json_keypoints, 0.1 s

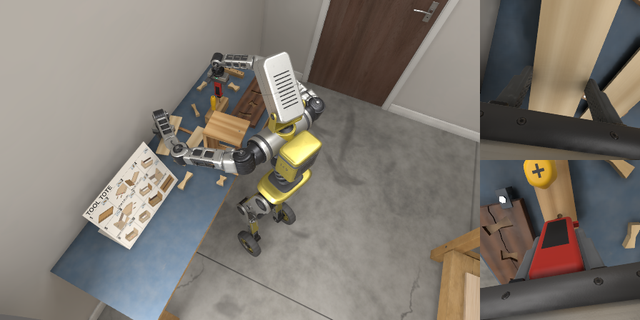R 590 -83 184, 1 -1 -100, 90 44 0, 42. L 576 315 58, 0 0 -100, -79 -61 0, 71. Base. Camera -417 700 1473, 38 -37 -85, -67 -75 3
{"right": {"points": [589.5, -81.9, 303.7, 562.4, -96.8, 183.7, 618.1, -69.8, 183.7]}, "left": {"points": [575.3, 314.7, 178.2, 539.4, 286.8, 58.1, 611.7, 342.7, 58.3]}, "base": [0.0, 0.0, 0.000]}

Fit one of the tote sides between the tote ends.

{"right": {"points": [589.3, -81.8, 286.7, 566.4, -93.4, 166.6, 612.9, -70.9, 166.7]}, "left": {"points": [546.4, 312.9, 208.2, 514.3, 287.7, 88.3, 578.7, 337.5, 88.2]}, "base": [-0.2, -0.1, 0.000]}
